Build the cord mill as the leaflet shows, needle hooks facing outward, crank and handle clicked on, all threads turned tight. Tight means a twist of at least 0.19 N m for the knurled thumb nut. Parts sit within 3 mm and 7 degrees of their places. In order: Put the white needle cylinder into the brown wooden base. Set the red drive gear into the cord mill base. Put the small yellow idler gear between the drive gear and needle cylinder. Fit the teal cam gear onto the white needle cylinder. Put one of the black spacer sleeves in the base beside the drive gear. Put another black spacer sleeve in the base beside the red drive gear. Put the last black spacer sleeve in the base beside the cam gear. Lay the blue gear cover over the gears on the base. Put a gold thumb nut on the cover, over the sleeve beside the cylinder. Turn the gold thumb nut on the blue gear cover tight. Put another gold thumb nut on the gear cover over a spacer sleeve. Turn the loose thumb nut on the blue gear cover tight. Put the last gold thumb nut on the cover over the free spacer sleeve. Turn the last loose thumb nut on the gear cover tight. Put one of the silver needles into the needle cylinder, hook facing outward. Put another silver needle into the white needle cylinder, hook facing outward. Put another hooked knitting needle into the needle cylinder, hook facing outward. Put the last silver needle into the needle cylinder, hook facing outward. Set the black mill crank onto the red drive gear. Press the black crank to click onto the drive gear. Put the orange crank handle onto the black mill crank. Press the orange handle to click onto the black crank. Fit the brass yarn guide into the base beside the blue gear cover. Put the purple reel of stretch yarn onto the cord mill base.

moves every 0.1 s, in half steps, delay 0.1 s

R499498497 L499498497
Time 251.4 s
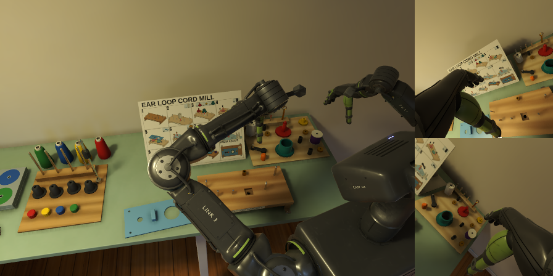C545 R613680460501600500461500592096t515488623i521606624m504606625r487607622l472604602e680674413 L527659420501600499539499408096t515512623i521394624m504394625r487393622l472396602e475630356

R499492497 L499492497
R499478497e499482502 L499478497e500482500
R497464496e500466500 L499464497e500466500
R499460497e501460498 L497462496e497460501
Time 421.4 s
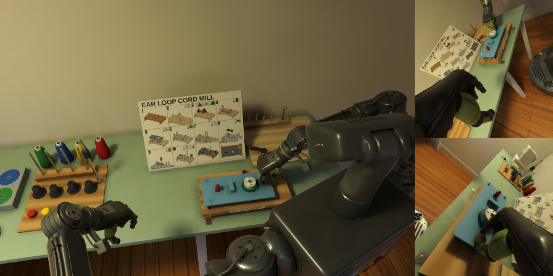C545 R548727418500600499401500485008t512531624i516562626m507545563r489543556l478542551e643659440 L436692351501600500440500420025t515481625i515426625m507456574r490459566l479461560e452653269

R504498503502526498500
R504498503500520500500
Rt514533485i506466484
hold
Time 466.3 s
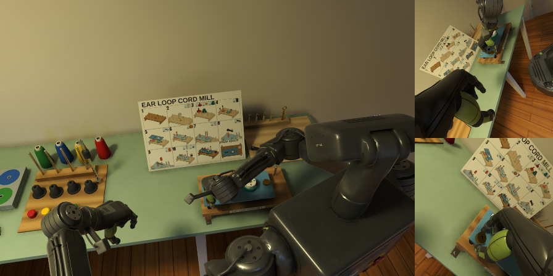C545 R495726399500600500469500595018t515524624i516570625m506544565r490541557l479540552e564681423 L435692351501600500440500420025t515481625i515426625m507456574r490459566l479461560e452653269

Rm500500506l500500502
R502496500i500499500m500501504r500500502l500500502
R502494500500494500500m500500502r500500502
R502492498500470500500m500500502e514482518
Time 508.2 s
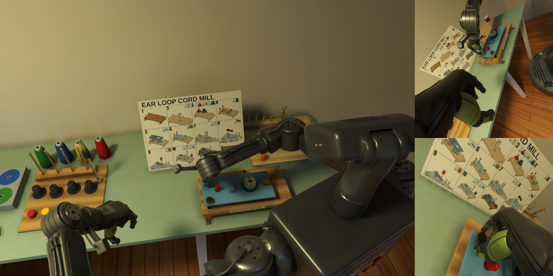C545 R492726422501600500494500600018t515524624i516570626m506543572r490539563l478540558e564672426 L435692351501600500440500420025t515481625i515426625m507456574r490459566l479461560e452653269

R504490501500398500500r500501501e576478551
R502496498500396500500r500501501e575484543
R500498498500394502500r500501501
R502496498500398502500r500500501
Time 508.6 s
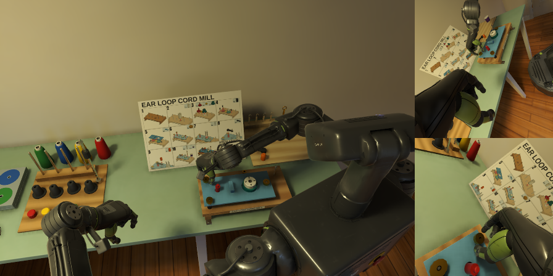C545 R492724422501600500428501570018t515524624i515570626m506543574r490540565l478539559e580667437 L436692351501600500439500420025t515481625i515426625m507456574r490459566l479461560e452653269

R502496500500410502500e538474517
R502498500498420502500
R500496502498428502500
R500496502500430502500
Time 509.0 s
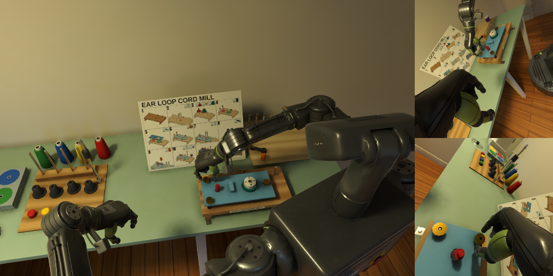C545 R492724421501600500400501508018t515524624i515570626m506543574r490540566l478539559e589663441 L436692351501600500440500420025t515481625i515426625m507456574r490459566l479461560e452653269

R502496500500430502500
R502500500500428500500
R502504500500420500500e461562474
R502508498500412500500t500503500i500494500
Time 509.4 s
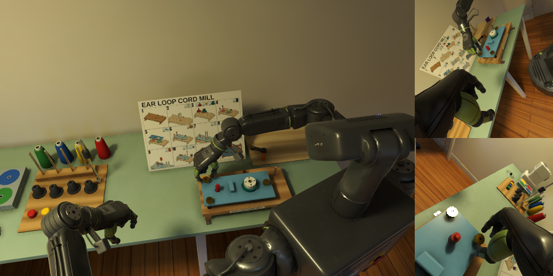C545 R492724422501600500409501458018t515524624i515570626m506543574r490540566l478539559e587667440 L436692351501600500440500420025t515481625i515426625m507456574r490459566l479461560e452653269

R505512497500418502500t500505500i500493500
R502508498500430502500i501493499
R502506498502456500500t500504500i501492499
R502502498502482500500t500501500i500496499
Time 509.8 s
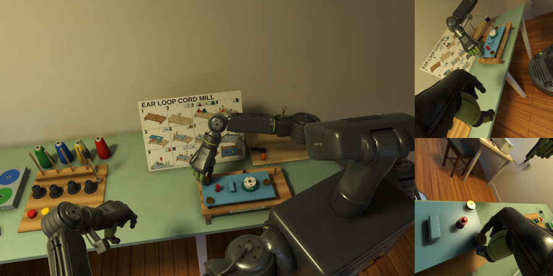C545 R492726422500600499448499415012t515528624i515565626m506543574r490540566l478539559e575675433 L435692351501600500440500420025t515481625i515426625m507456574r490459566l479461560e452653269

Rt501508498i501492498m500500499r500501499l501500499
Rt501515496i502487496m500500497r500500497l501500497
Rt502518494i503483494
R504500501500502500500m500500497r500500497
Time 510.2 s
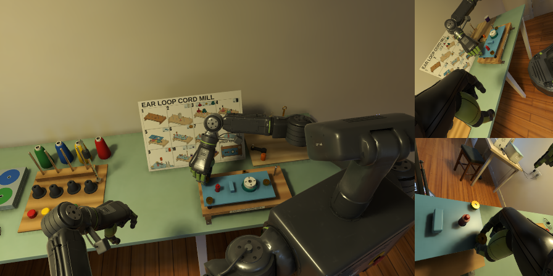C545 R492727422500600500455500411009t515529624i515562626m506543573r490540565l479539558e572675431 L436692351501600500440500420025t515481625i515426625m507456574r490459566l479461560e452653269

R504498501500522500500i503482494m500500497r500500497l501500498
R504498501500548500500m500500497l501501498
R504498501502568500500m500500497r500500497l500501498e560498533
R504498501502580500500m500500497r500500497l500500498
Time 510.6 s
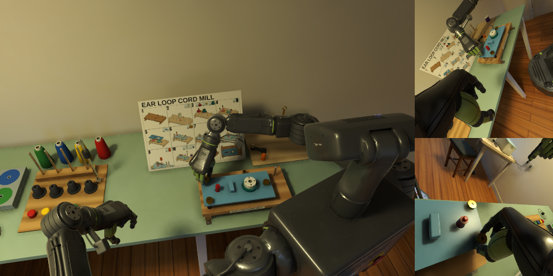C545 R492727422500600500441500420009t515529624i516562626m506544570r491540561l479539555e577675434 L435692351501600500440500420025t515481625i515426625m507456574r490460566l479461560e452653269

R504498501500584500500
R504498501500580502500t502516496m500500497r499501498l500501498
R504498499500576502500e525496510
R504498499500576500500m500500497l500501498e510516499
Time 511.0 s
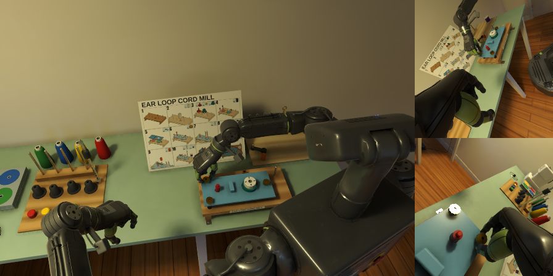C545 R492727422500600500406500466008t515530624i516563626m506544566r491540558l479540553e589672440 L436692351501600500440500420025t515481625i515426625m507456574r490459566l479461560e452653269

R504498501500580500500m500501498r500501499l500501499
R504500499500584500500
R504500499500592498500
R504500499500600498500t503515495m500501499r500501499l500500499
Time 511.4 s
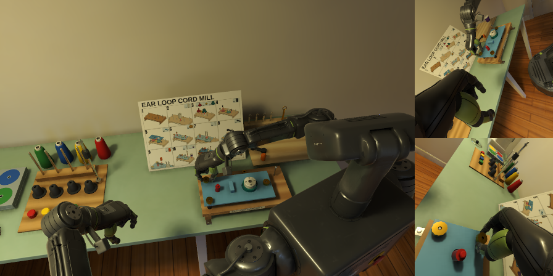C545 R492727422500600500403500524008t515530624i516563626m506545564r490541557l478541551e589675439 L435692351501600500440500420025t515481625i515426625m507456574r490460566l479461560e452653269

R504500499500604498500e432516466
R504498499500606498500
R505500497502606498500e414502450
R503500496502604498500e415488446
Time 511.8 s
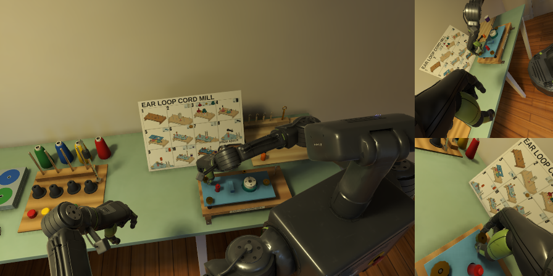C545 R492727422500600499445501584009t516530624i516563626m507546563r490542556l478541551e577679433 L435692351501600500439500420025t515481625i515426625m507456574r490459566l479461560e452653269

R503498496500588498500e426480451
R505498497500568498500e441478459
R505498497500540498500
hold
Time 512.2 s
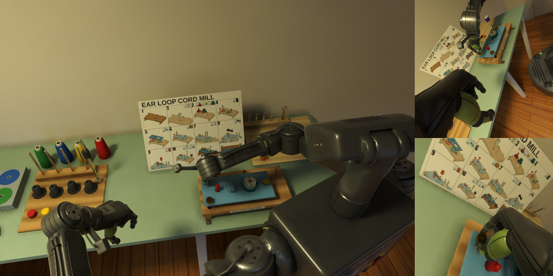C545 R492727422500600500507500600009t516530624i516563626m507546563r490542556l478541551e563676424 L435692351501600500439500420025t515481625i515426625m507456574r490459566l479461560e452653269

hold
Rt501512497i502486496r500501500
Rt500504499i500495499
Rt500499500i500501500r500499500
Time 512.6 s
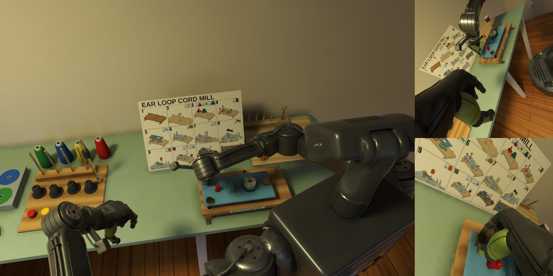C545 R492727422500600500513500599010t516530624i516563626m507546563r490543556l478541551e561675422 L436692351501600500439500420025t515481625i515426625m507456574r490460566l479461560e452653269

Rt500497500i500503500r500499500
R502498498t500495500i500505500
Rt499494500i500506499m500498504r500499504l501498502
Rt499497500m500499506l501498505
Ri499502499r500499507
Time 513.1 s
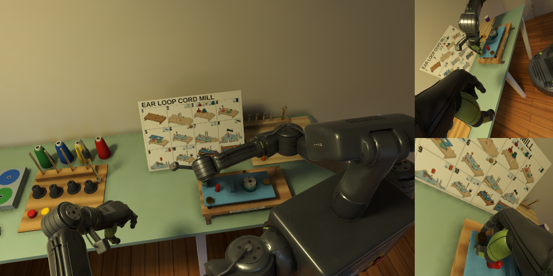C545 R492727422500600500513500599017t516525624i516568626m507545563r490541557l478541551e561675422 L436692351501600500440500420025t515481625i515426625m507456574r490459566l479461560e452653269

Rm500500506
R502496498m500500505r500500504l500501503
R502494498500496500500m500500502l500500503
R502492498500476500500m500500502r500500502e514486516
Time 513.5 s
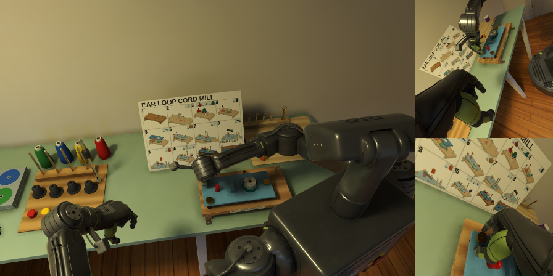C545 R492727422501600500513500599018t515524624i515571625m507544571r490540563l479540556e561675422 L435692351501600500440500420025t515481625i515426625m507456574r490459566l479461560e452653269

R504490501500450502500m500500502l500500502e530482532
R504486501500424502500r500500501l500500501e552476548
R504486501500406500500e564476551
R504490501502398500500l501499501e572476550
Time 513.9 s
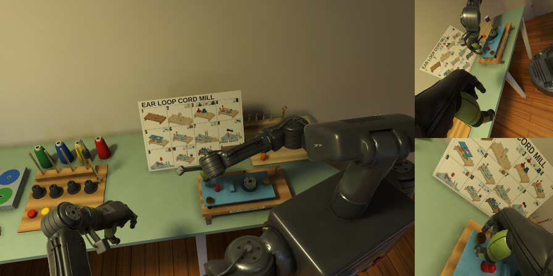C545 R492725421500600499478501598018t515524624i515571625m507544573r490540565l478540559e568672429 L435692351501600500440500420025t515481625i515426625m507456574r490460566l479461560e452653269

R502494500500398502500e576484545
R502496498500398502500
R502498498500400502500
R502498500500408502500e538480517
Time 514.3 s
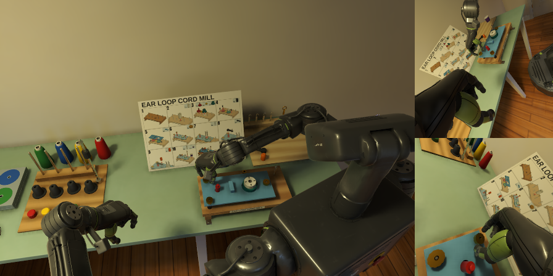C545 R492724421501600500417500556018t515524624i515571625m507544574r490540566l479539560e583668438 L436692351501600500439500420025t515481625i515426625m507456574r490460566l479461560e452653269

R502496502498418500500
R500496502498424502500e509482505
R500498502500428502500
R502496500500430502500
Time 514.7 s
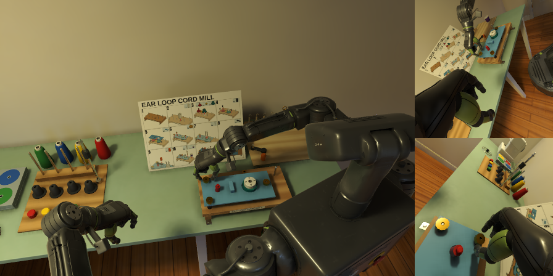C545 R492724421501600500400501496018t515524624i515571625m507544574r490540566l479539560e589664441 L436692351501600500440500420025t515481625i515426625m507456574r490459566l479461560e452653269

R502498498500428500500
R504500501500422500500e464528481
R502500498500418500500
R502502498500410502500
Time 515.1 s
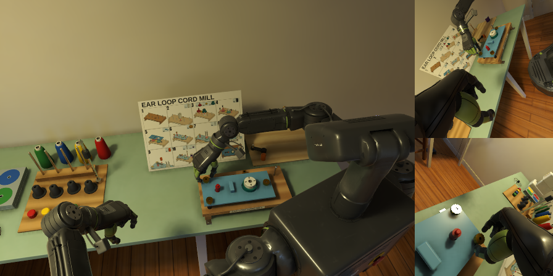C545 R492724422501600500416501445018t515524624i515571625m507544574r490540566l479539560e585669439 L436692351501600500440500420025t515481625i515426625m507456574r490460566l479461560e452653269

R502510498500402502500t500504500i500497500
R502510498500412502500i500496500
R502510498502430500500t500504500
R504506499502460500500t500504500i500496500
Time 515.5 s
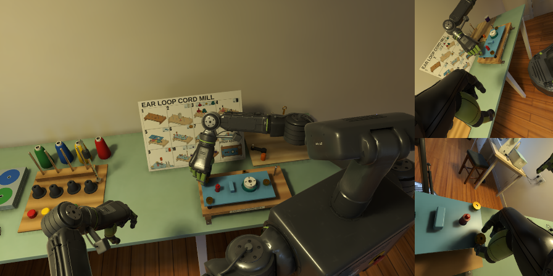C545 R492726422500600499468499405015t515526624i515569625m507544574r490540566l479539560e568672429 L435692351501600500440500420025t515481625i515426625m507456574r490459566l479461560e452652269

R504500499502486500500t499498500i500496500
Rt500498500
R504498501t500498500i501496500
Ri500496500
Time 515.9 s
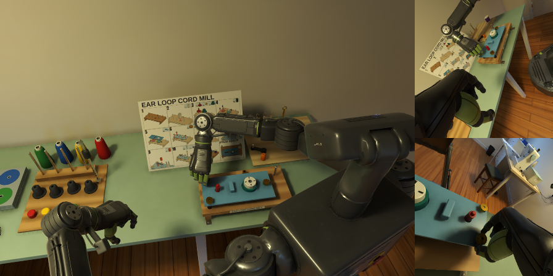C545 R492727422500600499486499401013t515526624i515564625m507544574r490540566l479539560e562671424 L436692351501600500440500420025t515481625i515426625m507456574r490460566l479461560e452652269

R502498500502502500500t500501500i500500501
R502498500502522500500t500506499i500496499l500500499e525496524
R504498503500548500500t501511498i502491497m500500497r500500497l500500498
R506498503500576500500t502516495i503485494l500500497
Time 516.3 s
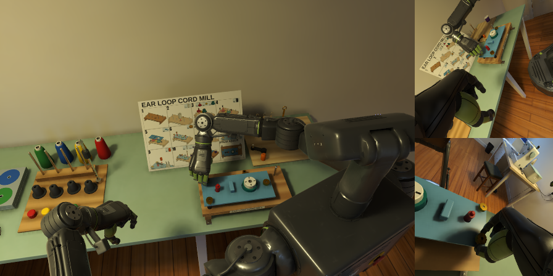C545 R491727422500600500480500402012t515526624i515563626m507544574r490540566l479539560e564671426 L435692351501600500440500420025t515481625i515426625m507456574r490460566l479461560e452653269

R504496501500594500500t502515495i502484494m500500497l501500497
R504496499498594502500t502515496i502483494m500500497r500500497e582490546
R504494499498588502500m500500497l501501497e562464535
R504494499500582502500m500500497r500500497
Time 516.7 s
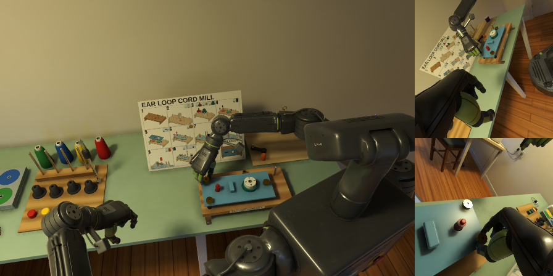C545 R492727422501600500427501432009t514530623i515563625m507544570r491540562l479539556e582671437 L436692351501600500439500420025t515481625i515426625m507456574r490460566l479461560e452653269

R504496499500574502500t503515496m500500497r499500497l500500498
R504496499500568502500i503482494m500500497l500500498
R505496497500568500500m500500497r500501497e508492503
R505496497500574500500e500524498
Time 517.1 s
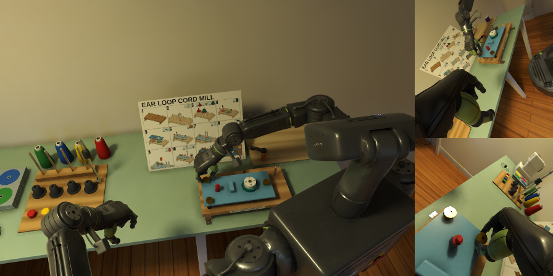C545 R492727422500600500402500481009t514530624i515563625m507544566r490540559l479539553e588661441 L435692351501600500440500420025t515481625i515426625m507456574r490460566l479461560e452653269

R504496499500580500500t504514496i503482494m500501497r500501498l500501499
R502496498500588500500
R503496496500596500500
R503496496500602502500t502513496r499501499l500501499
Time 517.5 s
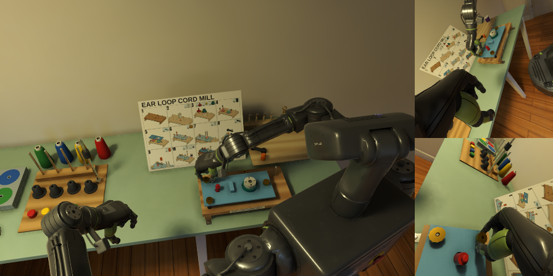C545 R492727422501600500407501537009t515531624i515564625m507545563r490541557l479540552e586665440 L435692351501600500440500420025t515481625i515426625m507456574r490459566l479461560e452653269

R503496496500604502500e427514461
R503496496502604500500
R503496496502604498500
R503496496500592498500
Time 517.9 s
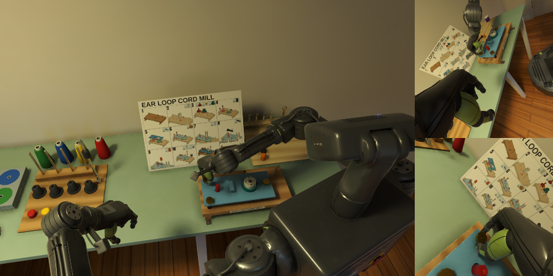C545 R492727422500600499458500591009t516530624i515563625m507545562r490542556l478541551e572669433 L436692351501600500439500420025t515481625i515426625m507456574r490459566l479461560e452653269

R503496496500574500500
R503496496500548500500
hold
hold
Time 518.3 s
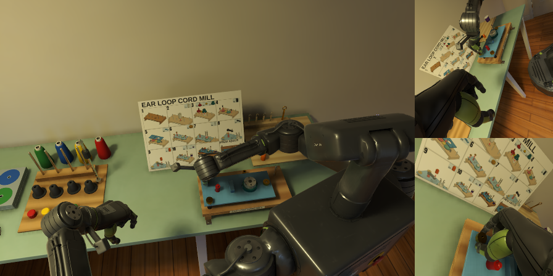C545 R492727422500600500511500599009t516530624i515563625m507545562r490542556l478541551e562673423 L435692351501600500439500420025t515481625i515426625m507456574r490459566l479461560e452653269

Rt501513497i503483495r500501500
Rt500506499i501492498
Rt500499500i500501500r500499500
Rt500497500i500503500r500499500
Rt500495500i500504500
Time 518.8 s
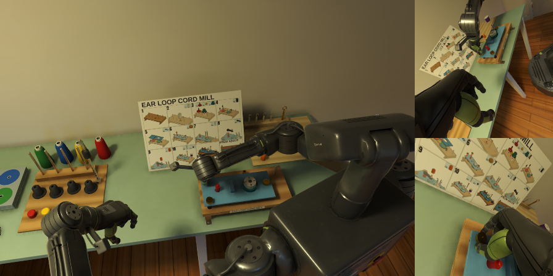C545 R492727422500600500513500599011t516529624i515565626m507545562r490542556l478541551e561674423 L436692351501600500439500420025t515481625i515426625m507456574r490459566l479461560e452653269

hold
hold
Ri500502500m500499503r500499502l500499501
Rt500499500m500499506r500499506l501497503
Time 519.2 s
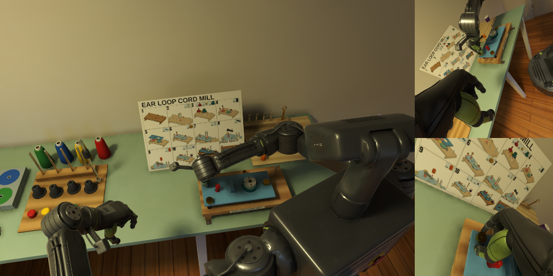C545 R492727421500600500513500599017t516525624i515568626m507545562r490542556l478541551e561673423 L435692351501600500440500420025t515481625i515426625m507456574r490459566l479461560e452653269

Rl501498505
Rm499500506
R502496500m499500506r500500502l500500502
Rm500500502r500500502l500500502e498490500
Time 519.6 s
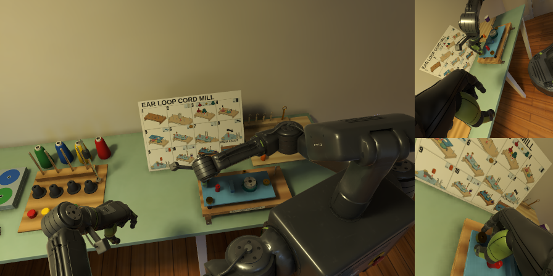C545 R492727422500600500513500599018t515525624i515570626m506544570r490541562l479539556e561674423 L435692351501600500440500420025t515481625i515426625m507456574r490459566l479461560e452653269

R502492498500482500500m500500502r500500502
R502488498500456500500m500500502r500500502
R504486501500430500500r500500502l501500502
R504486501500410502500r500500502e562476551
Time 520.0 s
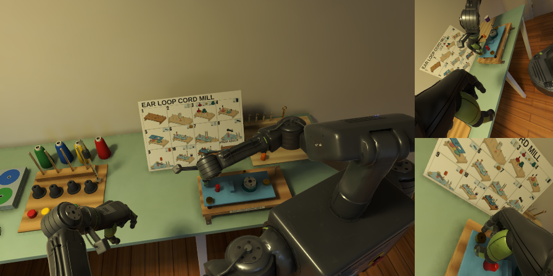C545 R492725421501600500491500600018t515525624i515570626m506544573r490540564l478539557e564671426 L435692351501600500439500420025t515481625i515426625m507456574r490460566l479461560e452653269

R504488501500400502500m500500501e573474553
R504494501500398500500l500500501e571478544
R502496498500396500500
R502498498500396502500
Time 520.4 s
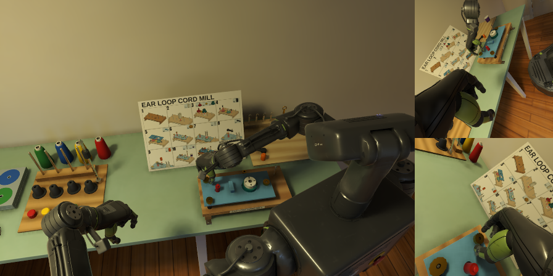C545 R492724422501600500426501567017t515525624i515570626m506543574r490541566l479539559e578666436 L436692351501600500440500420025t515481625i515426625m507456574r490459566l479461560e452653269

R500496500500406502500e548480521
R502498502500418502500e523472511
R500496500498424502500
R500496500498428502500
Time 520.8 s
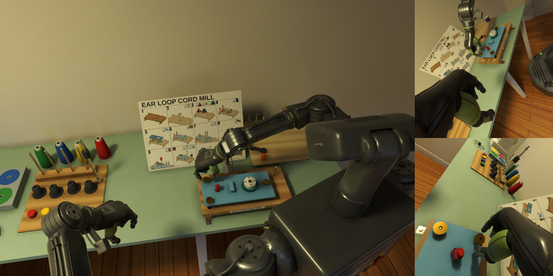C545 R492724421501600501400501506017t515525624i515570626m506543574r490540566l479539559e588662441 L436692351501600500440500420025t515481625i515426625m507456574r490460566l479461560e452653269

R502498500500430502500
R502498500500430502500
R502498500500426500500e468528485
R502498500500422500500
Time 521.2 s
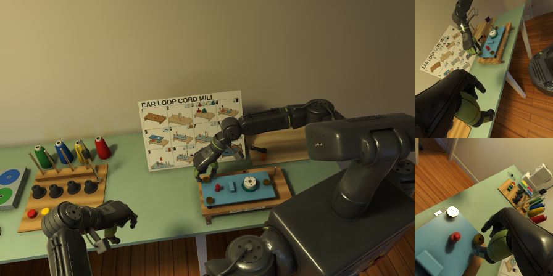C545 R492724422500600500410500456017t515525624i515570626m506543574r490540566l479539559e588666440 L436692351501600500440500420025t515481625i515426625m507456574r490459566l479461560e452653269

R502500498500416500500
R502506498502406500500
R502510498502406502500t500504500i500494499e401498442
R502510498500418502500
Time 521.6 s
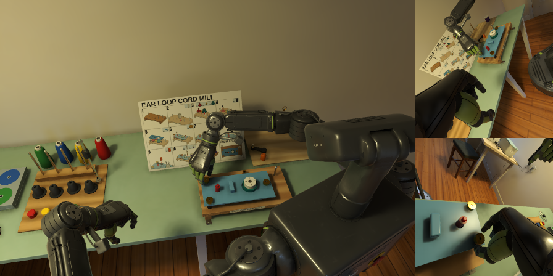C545 R492725422500600500456500410017t515525624i515570626m506543574r490540566l479539559e575671434 L435692351501600500440500420025t515481625i515426625m507456574r490459566l479461560e452653269

R504508501500442500500i500494500
R506504499502470500500t500504500i500496500
Rt499499500i500496500
R504498501i500495500
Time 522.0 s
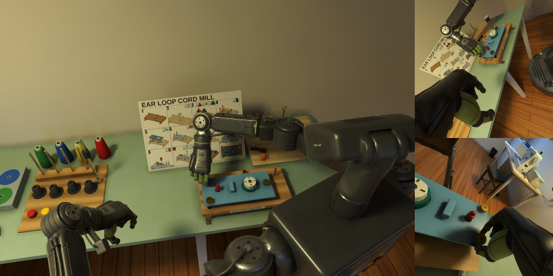C545 R492727422500600500490500401011t515528624i515564626m506544574r490540566l479539559e560670423 L435692351501600500440500420025t515481625i515426625m507456574r490460566l479461560e452653269

Rt500504499i500495499
Rt501512497i502489496m500500497r500500497l500501498
R504500501500510500500t502518495i503484494l501500497
R504498501500534500500i503484494m500500497r500500497l501501497
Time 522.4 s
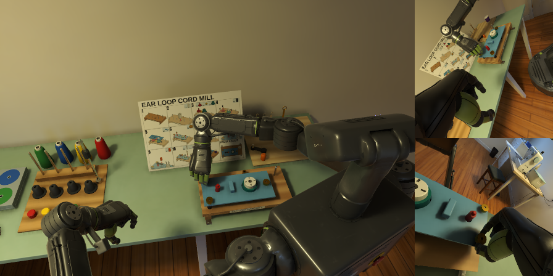C545 R492727422500600500489500401010t515528624i515562625m506544573r490541565l478539558e560670423 L435692351501600500440500420025t515481625i515426625m507456574r490460566l479461560e452653269

R504498501500560500500m500500497r500500497l501501497
R504498501500584500500m500500497r500500497e591508559
R504496501500596500500m500500497l500500498
R504496501500592502500m500500497r500500497l500500498e579480543
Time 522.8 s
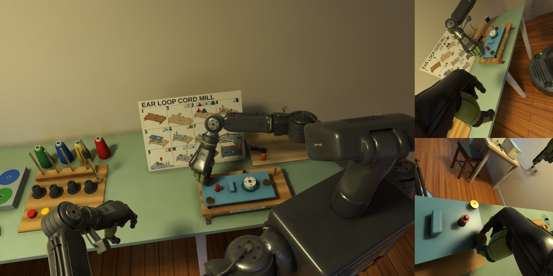C545 R492727422501600501444501417009t514529624i516562625m506544569r490541561l479540555e574672433 L436692351501600500440500420025t515481625i515426625m507456574r490460566l479461560e452653269

R504496501500586502500e556454534
R504496501500578502500i502483494m500500497r500501497l500501498
R504496499500572502500
R504496499498566502500i502484495m500500497r500501498l500501498e513478506
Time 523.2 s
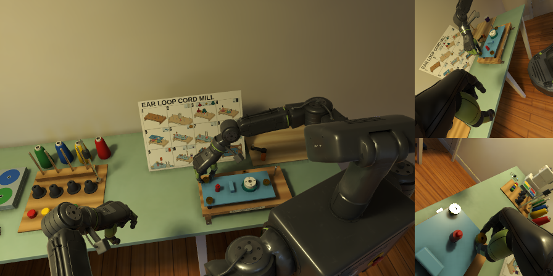C545 R492727422500600500406501465008t514530624i516563625m507544566r490541558l479540553e586664440 L435692351501600500439500420025t515481625i515426625m507456574r490460566l479461560e452654269

R505498497498568500500e508518501
R505498497500574500500t504515496i503483494m500501498r500501499l500501499e505550497
R504498499502578500500e492574487
R504498499500588500500
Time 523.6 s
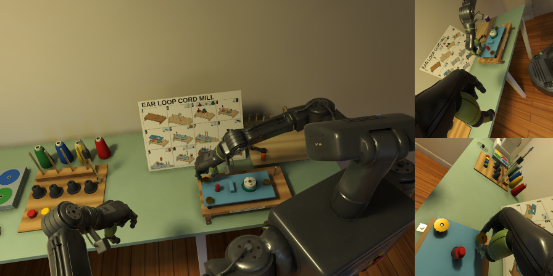C545 R492727422500600500401500516008t514531624i515563626m507544563r490542557l478542551e589666441 L435692351501600500439500420025t515481625i515426625m507456574r490459566l479461560e452653269

R502498498500600500500
R503498496500604498500
R503498496500604498500e421514457
R503498496502604498500e416504450
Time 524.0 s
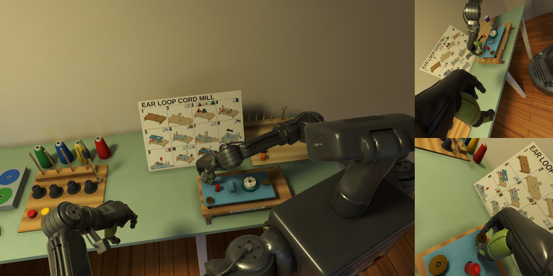C545 R492727422500600499436501577009t515531624i515563625m507545563r490542556l478542551e581675436 L435692351501600500440500420025t515481625i515426625m507456574r490460566l479461560e452653269

R503498496502604498500
R503498496500590498500e427500445
R503498496500572500500e443486458
R503496496502542500500
